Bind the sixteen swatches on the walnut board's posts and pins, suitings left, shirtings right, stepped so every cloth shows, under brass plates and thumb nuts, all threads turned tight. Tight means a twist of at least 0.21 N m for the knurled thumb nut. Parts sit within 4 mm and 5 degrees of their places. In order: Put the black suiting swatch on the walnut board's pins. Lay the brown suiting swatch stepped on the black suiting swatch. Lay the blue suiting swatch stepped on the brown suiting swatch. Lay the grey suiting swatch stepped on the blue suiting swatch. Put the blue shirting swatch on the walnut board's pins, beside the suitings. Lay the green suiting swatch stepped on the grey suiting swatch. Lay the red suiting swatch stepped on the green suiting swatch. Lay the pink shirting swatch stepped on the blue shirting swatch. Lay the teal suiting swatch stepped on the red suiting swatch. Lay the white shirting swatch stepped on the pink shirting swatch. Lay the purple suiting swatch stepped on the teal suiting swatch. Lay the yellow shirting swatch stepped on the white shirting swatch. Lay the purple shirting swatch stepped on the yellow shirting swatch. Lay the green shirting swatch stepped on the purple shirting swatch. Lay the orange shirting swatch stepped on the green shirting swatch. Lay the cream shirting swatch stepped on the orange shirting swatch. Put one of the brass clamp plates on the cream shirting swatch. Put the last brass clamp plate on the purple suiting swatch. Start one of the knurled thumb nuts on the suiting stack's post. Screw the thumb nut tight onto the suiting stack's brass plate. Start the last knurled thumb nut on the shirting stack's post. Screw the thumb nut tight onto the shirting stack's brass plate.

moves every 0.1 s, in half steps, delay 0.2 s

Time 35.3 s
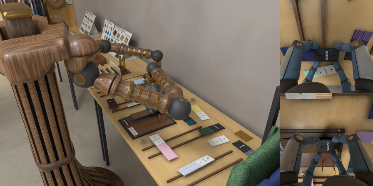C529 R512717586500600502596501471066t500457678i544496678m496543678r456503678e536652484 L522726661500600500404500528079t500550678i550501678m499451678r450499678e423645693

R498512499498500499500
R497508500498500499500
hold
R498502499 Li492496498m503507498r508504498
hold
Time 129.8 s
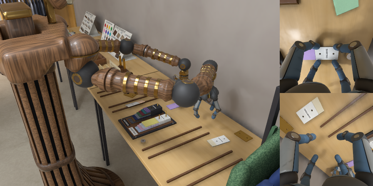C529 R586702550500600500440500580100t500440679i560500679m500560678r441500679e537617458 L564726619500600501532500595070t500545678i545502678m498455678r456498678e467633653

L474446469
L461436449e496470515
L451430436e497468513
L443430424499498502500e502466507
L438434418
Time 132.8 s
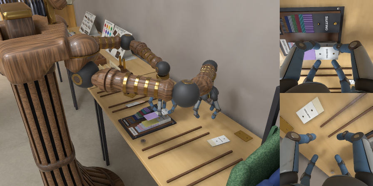C529 R586702550500600500439500580100t500440679i560500679m500560678r441500679e537617458 L524708565500600501530499595069t500545678i544503678m498456678r457498678e469625652

hold
L498502499506500502500
L498506499511500506500
L498512499
L497516500
R496498502 L496520502498500499500
L496522502495500496500
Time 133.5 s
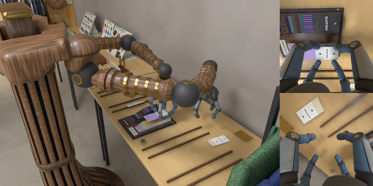C529 R586702550500600500439500580100t500440679i560500679m500560678r441500679e537617458 L525710565497600506530495595069t500545678i544503678m498456678r457498678e471625648

L496520502495500496500
L496518502495500496500e495510506
L496516502
L496512502497500498500
hold
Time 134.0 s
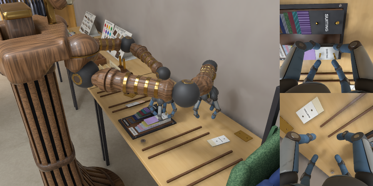C529 R586702550500600500439500580100t500440679i560500679m500560678r441500679e537617458 L524716565499600502530498595069t500545678i544503678m498456678r457498678e469629650

hold
Rt500503500i498500500m500498500r503500500 Li494497498r505502498
R498498503t500501500r502500500 L497496500t500501500i499497499m503501499r500502499
R491498518500502500500t500505499i493500499m500493499r507500499 L497480500t500509501i509497501m503492501r491502501
R483498538500506500500t500502500i497500500m500497500r502500500 L496462502500498500500t500514501i515497501m502485501r484502501
R477498558500508500500t500503500i496500500m500497500r504500500e516502551 L487444507500492500500t500513501i515498501m501485502
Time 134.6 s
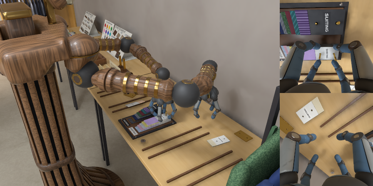C529 R586702550500600500439500580097t500442679i559500679m500559678r442500679e537617458 L524717565500600501530499595070t500545678i544503678m498456678r457498677e469630651

R472498575500510500500t500500501i501500501m500501501r499500501e517502559 L473434515500482500500
R465500590500512500500e519508573 L444450532500458500500m500496500e476480547
R461504601500514500500e517512585 L413474549500436500500i501500500e457496571
R460508609501516498500e515514594 L399484558500426500500e444506581
R457510609501516498500e511516596 L396490558499424502500e439514577
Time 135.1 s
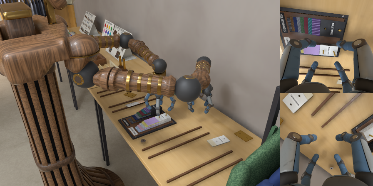C529 R580703567500600500447500585092t500444679i555500679m500556679r445500679e541618471 L518704569500600501513499599100t500559679i559500679m500440679r441500678e466623658

R460512606500516500500e506518599 L397494556499424502500e436518572
R460512606500516500500e501518602 L397496556499422502500e430522570
R459512607501516498500e495516603 L397500556500422503500e427524567
R459512607501514498500e491516605 L400502556500426503500e423524562
R459512607501514498500e485516606 L409502551500434503500e425520556
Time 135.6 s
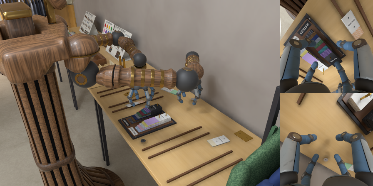C529 R569706597499600499461500592093t500444679i556500679m500556679r445500679e544621497 L490701585501600500443501582100t500560679i560500679m500440679r441500678e448626680

R459512607501516498500e479518608 L421504542500444503500
R460512606501516498500e473516609 L440504531500456503500
R463514606501516498500e466512608 L458504521500470503500
R463514606501516498500e457514609 L477502510500484503500
R460512606501514498500e449512610
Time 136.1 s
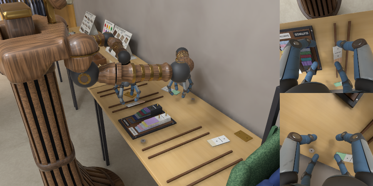C529 R558710628499600499475501597093t500444679i556500679m500556679r445500679e539625526 L468702597501600500407501537100t500560679i560500679m500440679r441500678e429632693

R459512603502514497500e442512612
R463512598502514497500e435514609
R467510586501514498500e429510600
R473508573501512498500
R479504555502508497500
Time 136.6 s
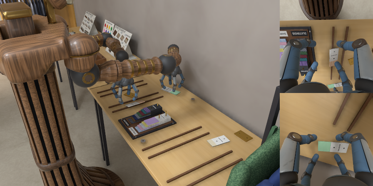C529 R548715658499600499490501599093t500444679i556500679m500556679r445500679e525627557 L465702599500600500405500530100t500560679i560500679m500440679r441500678e427632695

R486502534502504497500
R493500515
hold
hold
hold
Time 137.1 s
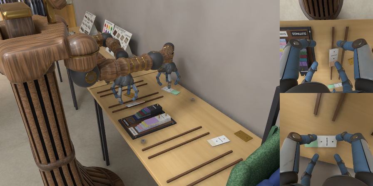C529 R543716672500600499497501600092t500444679i556500679m500556679r445500679e512629573 L465702599500600500405500530100t500560679i560500679m500440679r441500678e427633694

hold
hold
hold
R499496494 L501500496
R501496493 L502500494
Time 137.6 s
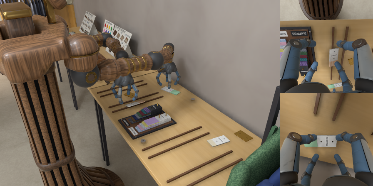C529 R543717672500600500497500600092t500444679i556500679m500556679r445500679e512629573 L465702599500600500405500530100t500560679i560500679m500440679r441500678e427633695

hold
hold
hold
R498512496
R498528496
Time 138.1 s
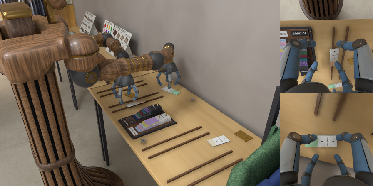C529 R543716671500600500497500600092t500444679i556500679m500556679r445500679e513629573 L466703599500600500405500530100t500560679i560500679m500440679r441500678e427633694

R497536495
R499532494
R499526494
R497518495
R498508496
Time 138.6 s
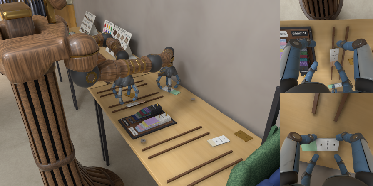C529 R543725671500600499497501600092t500444679i556500679m500556679r445500679e510633574 L466703599500600500405500530100t500560679i560500679m500440679r441500678e427633694

hold
hold
Rr499500500
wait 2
Rt500506500i494500500m500494500r506500500
Rt500512500i488500500m500489500r512500500
Rt500512500i488500500m500488500r512500500
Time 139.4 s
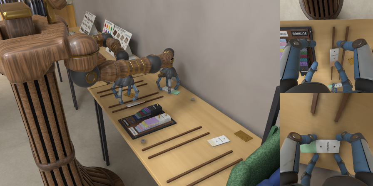C529 R543726671500600500496500600092t500444679i556500679m500556679r445500679e509634574 L466703599500600500405500530100t500560679i560500679m500440679r441500678e427633694

Rt500503499i495500499m500496499r505500499
Rt500504498i495500498m500494498r507499497
hold
Rt500506498i493501498m501493498r508499498
Rt500506498i493501498m501493498
R497500495t500506498i492501498m501492498r508499498
Rt500505499i491501498m501491498r509499498
Rr509499497
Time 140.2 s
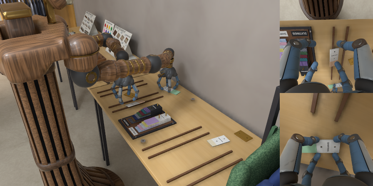C529 R544726671500600500497500600070t500456677i546499678m499546678r454501678e509634574 L465702599500600500405500530100t500560679i560500679m500440679r441500678e427633694

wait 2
R497490495 Lt500499500
R496478492502504501500 Lt500496499i495500499m500505499r505500500
R494464475502512501500e534480473 Lt500498500i498500500m500502500r502500501
R492458453500522500500 Lt500498500i498500500m500502500r502500500
R490456431500532500500 Lt500495499i494500499m500506499r506500499
R486458418502540501500 Lt500499500i499500500m500501500r502500500
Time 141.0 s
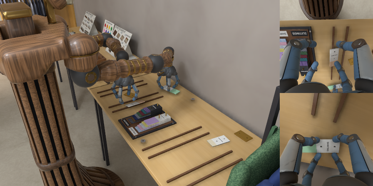C529 R543722670500600500501500600068t500457678i544497678m497544678r456503678e514632570 L466703599500600500405500530095t500557678i557500678m500443678r443500679e427633694

R483458405500546503500 Lr499500500
R483454395498552503500e555482401 Li502500501m500499501r498500501
R481454388498556503500e549478399
R481460385498556503500e542486395
R479468384498558503500e533494396
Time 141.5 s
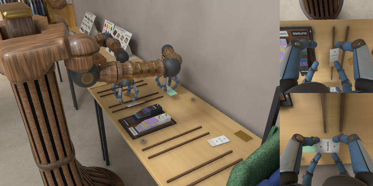C529 R539711647501600501540499592068t500457678i544497678m497544678r456503678e533626542 L466703599500600500405500530092t500556679i556500679m500444679r445500679e427633694

R480476383498560503500e526500396
R479484381498560503500e520502394
R479490381498560503500e513506396
R480494380498560503500e507508391 L500498503498492499500
R480498380499560502500e501508389 L502498507497482498500
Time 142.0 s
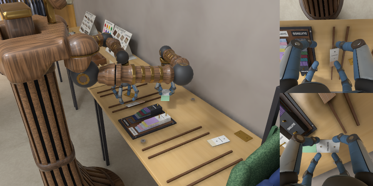C529 R533703615501600501583499556068t500457678i544497678m497544678r456503678e543623511 L466703599500600500405500530092t500556679i556500679m500444679r444500679e427633694

R479502381499560502500e494512391 L503502512494470498500
R478502383498558503500e487516393 L506504518492458497500
R481502395498552503500e483514405 L509506525490448497500
R484502411498546503500 L511510529488440499500
R486502430496536502500 L511514531487436500500
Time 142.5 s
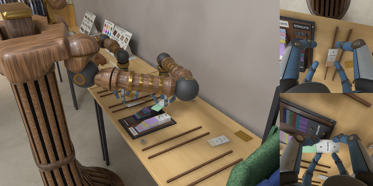C529 R528703586501600501600499508068t500457678i544497678m497544678r456503678e542626479 L467703601501600497401502513092t500556679i556500679m500444679r444500679e420636697

R490502449497526500500 L512516530486434499500
R492502471497516500500 L512518530484434500500
R496500489 L511520531483434502500e433548501
L511522531483436505500e436546498
L511522529483438505500e441550491
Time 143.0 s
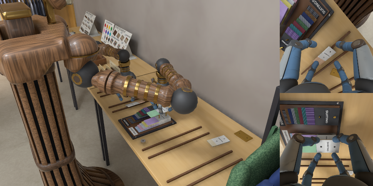C529 R525704565500600500596500472068t500457678i544497678m497544678r456503678e537628462 L471707609507599485414499448092t500556679i556500679m500444679r444500679e402650700

R498498499500500500500 L510520526485444506500e449548488
R498498499 L508518522485454506500e459540488
L506514515489464504500
L504510511493474502500
L502504507496486502500
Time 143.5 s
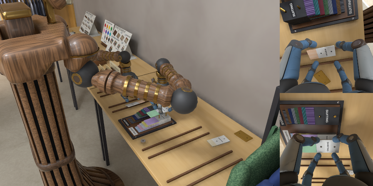C529 R525704565500600500596500471068t500457678i544497678m497544678r456503678e537628462 L475713616513596475456483412092t500556679i556500679m500444679r444500679e386663698

hold
hold
hold
hold
hold
hold
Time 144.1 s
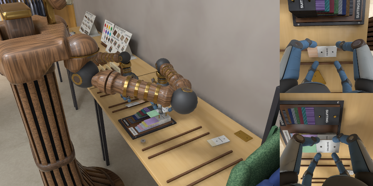C529 R525704565500600500596500471068t500457678i544497678m497544678r456503678e537628462 L476714618514595473467479408092t500556679i556500679m500444679r444500679e383666697

R497500500 L497498500
L497498500500498500500
R499498502
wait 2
R494502498 L497514500t500499500i499500500m500501500r502500500
R492506497500502503500 L496530502498498499500i497500500m500503500r503500500
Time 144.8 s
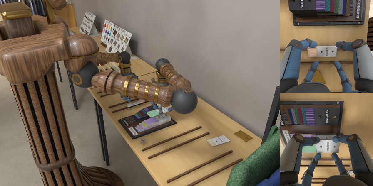C529 R525704565500600500596500471068t500457678i544497678m497544678r456503678e538629462 L476714618514595473468479408092t500556679i556500679m500444679r444500679e383666697

R496508499 L498534503t500495499i492500498m500507498r508500498
R497508500 L498534503497498500500t500499500i498500500m500501500r502500500
R498508499 L497528500t500496500i495500499m500505499r505500499
R498508499e500500503 L498520499t500501501i502500501m500498501r497500501
R498506499
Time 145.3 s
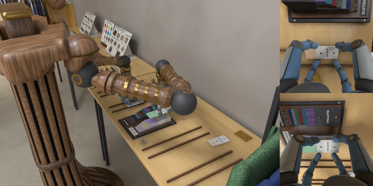C529 R524706565499600500596501471068t500457678i544497678m497544678r456503678e537630462 L475722619514595472470477407084t500553678i551500678m500449678r450500678e379670695

R498504499 L497502500
Lm500496501r496500501
R498500499 Lm500495502r495500501
Lm500494502r494500501
hold
Lm500493502r494500501
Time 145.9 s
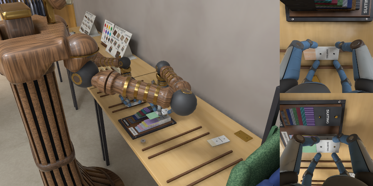C529 R524708565499600500596501471068t500457678i544497678m497544678r456503678e537630462 L475724619514595472470477407084t500553679i553500679m500450678r450500678e378671694

Lm500492502r494500501
Lr494500501
L497504500500500500500m500491502
Lt500497500i497500500m500499501r499500501
R498502499506500502500 Lt500491500i495500500m500503501r507500501
R500508497511500506500 Lt500494500i495500500m500504501r509500501
R498512496 Lt500494500i495500500m499504501r504499501
R498516499 L500502497t500496500i495500500m499505500r501499500
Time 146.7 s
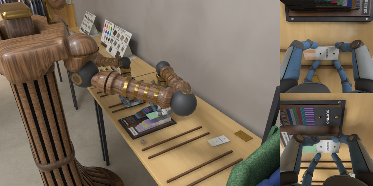C529 R524708565498600501596502471068t500457678i544497678m497544678r456503678e536631460 L475724619514595473470478407080t500550679i550500679m501450678r449501678e378671694

R498518499498500499500 Lt500499500i499500500m499501500r502499500
R499516502497500498500 Lt500497498i495500498m499506498r507499498
R499514502495500496500 Lt500494498i491499497m500510497r512499497
R497514500495500496500 Lt500493497i490499496m500511496r512500496
R497512500497500498500 Lt500494498i490499497m501510497
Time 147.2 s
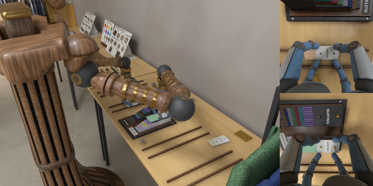C529 R524713565497600503596504471068t500457678i544497678m497544678r456503678e535635459 L475724619514595472470478407071t500545679i547501679m500454679r454500679e378671694

R497508500497500498500
R497504500
hold
hold
R498498499t500503499i495503498m503495498r506497498
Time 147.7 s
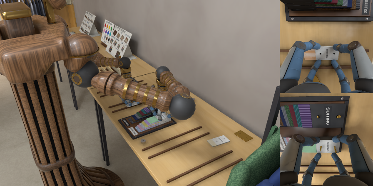C529 R524716565499600500596501471068t500457678i544497678m497544678r456503678e536636462 L475724619514595472470477407067t500543678i544503678m497457678r457496678e378671694

R498496499t500497500i501503500m503502500r499497500 L498498499
R498482499t500490501i509503501m503509501r491497501e505486504 L498488499
R500464497500498500500t500488501i511503501m503512501r488497501e507474501 L500476497501502498500e514484508
R511450493500486500500i511502501m501511501r489499501e505466494 L509466489505518494500
R525446484500470500500i506500500m500506500e502460484 L519464476509536492500
R545454472500450500500i502500500m500502500r498500500e498456470 L528466464513552490500
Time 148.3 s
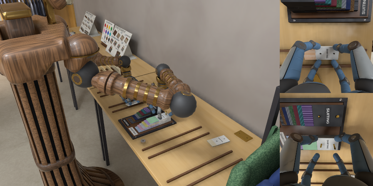C529 R524710565499600500596501473086t500447679i552500679m500552679r448500678e537633462 L476721619515595473467479408067t500543678i544504678m497457678r458496678e379670695

R558466462500436500500e493458464 L536466457516562487500
R564476461502430501500e490466464 L537466456514568486500
R564486461500430500500e491474470 L539464457514570486500
R562494460501430498500e488484470 L539466457514570488500
R561498461501430498500e488490473 L537468456514570488500
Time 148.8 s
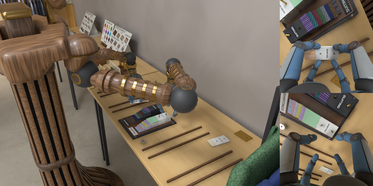C529 R539700556499600500596501527092t500444679i556500679m500556679r444500679e535621453 L485712608512597478421495439067t500543678i544504678m497457678r458496678e401657698

R561502461501430498500e490488477 L537472456511570489500
R561504461500428497500e494490488 L537478456511570489500
R563504463500428497500e494492488 L536482457513570490500
R561506464501430498500e495498491 L536488457512570491500
R560508463501430498500e495500491 L536492457511570493500
